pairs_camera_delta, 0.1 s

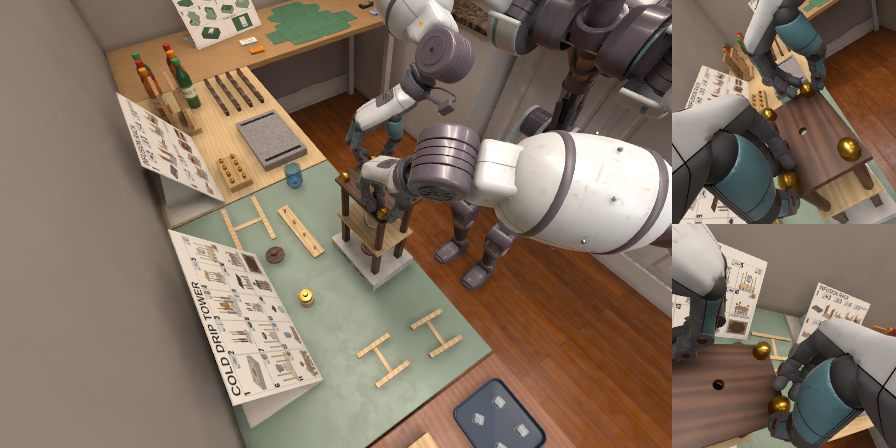R 90 -165 757, 3 57 82, -100 -2 6, 26, tips 22 35 153, 34 83 155, 9 80 154. L 100 -33 666, 5 59 81, 60 63 -49, 26, tips 21 -34 153, 33 -79 155, 8 -81 155. Base. Camera 861, -4 -58 -82

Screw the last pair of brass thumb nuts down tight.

R: position x=-1 y=+1 z=+2 rotation rx=-1.4 ry=-11.9 rz=-17.6 grip=+7 thumb thumb_x=+0 thumb_y=-3 thumb_z=+0 index index_x=+0 index_y=+2 index_z=+0 middle middle_x=+0 middle_y=+5 middle_z=+1 | L: position x=+0 y=+0 z=+1 rotation rx=-0.3 ry=-12.9 rz=-17.0 grip=+8 thumb thumb_x=+1 thumb_y=+3 thumb_z=+0 index index_x=+1 index_y=-5 index_z=+0 middle middle_x=+0 middle_y=-5 middle_z=+0 | base forward=+0 left=+0 turn_left=+0.0
